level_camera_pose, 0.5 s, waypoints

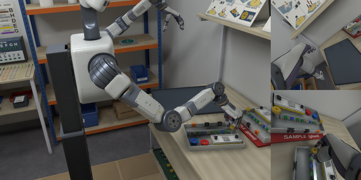R 455 762 1075, -1 100 1, 88 1 -48, 14, tips 17 27 125, 15 67 126, 7 45 70, -10 42 62, -22 41 56. L 209 350 1526, 0 100 0, -97 0 -23, 96, tips 15 12 123, 21 -106 124, 4 -106 125, -13 -107 122, -28 -104 102. Base. Camera 814, -3 44 90, 100 6 0
R614690519499600501588501452014t500500500i500500500m500500500r500500500l500500500 L552588631500600500403500477096t500500500i500500500m500500500r500500500l500500500 B500500500

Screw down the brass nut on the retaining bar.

R614690519499600501587501452001t486511499i514490499m500500499
